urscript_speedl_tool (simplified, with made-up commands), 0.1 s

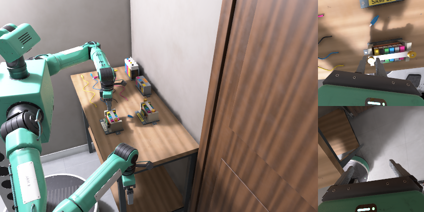R -102 929 715, 0 100 0, 26 0 -97, 110. L -256 873 1240, 1 100 0, 10 0 -99, 28. Base. Camera 961, 2 57 82, 100 -3 0

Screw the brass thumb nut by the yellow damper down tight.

right: speedl(in_tool([0.000, 0.000, 0.000, 0.00, 0.00, 0.00]), a=5)
right: rq_move(0)
left: speedl(in_tool([0.004, -0.001, 0.000, -0.01, -0.03, -2.21]), a=5)
left: rq_move(191)
set_base([0.000, 0.000, 0.00])
